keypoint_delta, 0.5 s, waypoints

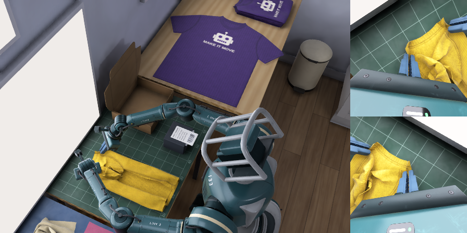R -258 1560 974, -47 87 -17, -36 -1 93, 4. L -309 1560 844, -14 92 35, 93 1 36, 4. Base. Camera 1579, 5 79 61, 100 -6 0

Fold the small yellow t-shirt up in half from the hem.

R502502496498500505502500497 L504501503495500497504500500 B500500500
